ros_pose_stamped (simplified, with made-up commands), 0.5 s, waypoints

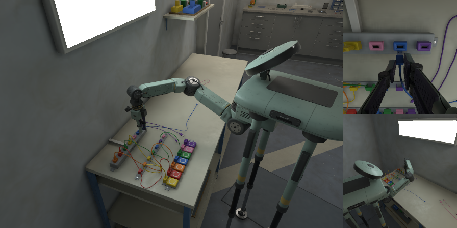R 691 339 940, -8 -3 -100, 29 -96 1, 16. Base. Camera -147 1064 1810, 52 -63 -57, -77 -64 -1
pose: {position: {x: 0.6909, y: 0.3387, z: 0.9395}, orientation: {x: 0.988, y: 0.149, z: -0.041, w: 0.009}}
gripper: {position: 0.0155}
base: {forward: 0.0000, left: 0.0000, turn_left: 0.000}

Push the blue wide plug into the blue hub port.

pose: {position: {x: 0.7012, y: 0.3408, z: 0.9479}, orientation: {x: 0.989, y: 0.149, z: 0.004, w: 0.002}}
gripper: {position: 0.0057}
base: {forward: 0.0000, left: -0.0002, turn_left: 0.000}
